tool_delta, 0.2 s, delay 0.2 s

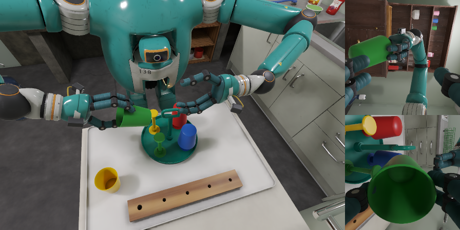R -118 379 281, 84 47 25, 46 -88 12, 59, tips 0 -40 146, 12 35 146, -12 36 147. L 45 321 304, -96 0 -28, 0 -100 0, 75, tips 0 46 146, 12 -46 146, -12 -45 147. Base. Camera 628, 3 80 60, 100 -4 0

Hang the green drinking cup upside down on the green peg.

R490534505473500500486t500510499i500493499m500491499 L499499515500500500500t500500500i500499500m500500500 B500500500
